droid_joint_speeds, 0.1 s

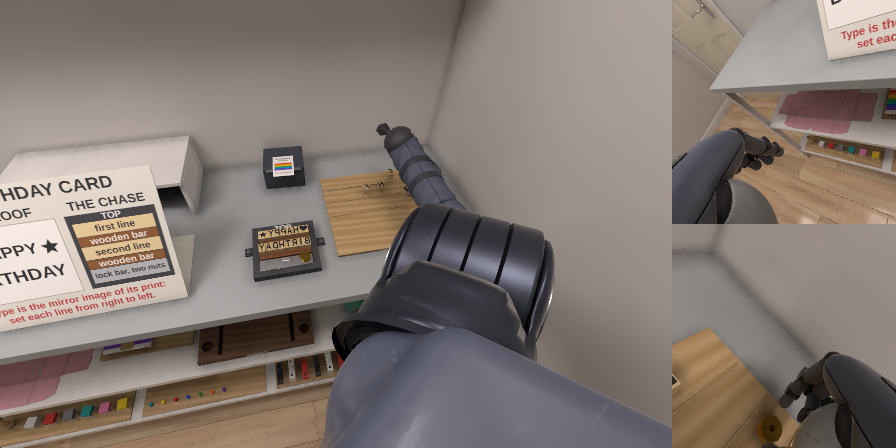R joints -7 44 42 70 0 -90 79, 225 -780 39, 0 0 -100, -57 -82 0, 21, tips 15 21 125, 15 72 125, 6 43 74, -10 41 66, -22 39 59. L joints 57 46 -70 95 38 -62 54, 611 227 99, 0 0 -100, -100 0 0, 96, tips 15 12 123, 21 -106 124, 4 -106 125, -13 -107 122, -28 -104 102. Torso joints 795. Base. Head -60 48. Camera 89 -69 655, 33 -58 -75, -87 -50 0

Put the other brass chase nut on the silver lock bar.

[0.05, -0.02, -0.05, -0.14, -0.03, 0.13, 0.03, 0.78, 0.000, 0.000, 0.000, 0.000, 0.000, 0.000, 0.000, 0.000, 0.000, 0.000, 0.000, 0.000, 0.000, 0.000, 0.000, 0.00, 0.00, 0.00, 0.00, 0.00, 0.00, 0.00, 0.00, 0.000, 0.000, 0.000, 0.000, 0.000, 0.000, 0.000, 0.000, 0.000, 0.000, 0.000, 0.000, 0.000, 0.000, 0.000, 0.000, 0.000, 0.000, 0.00, 0.00, 0.00]
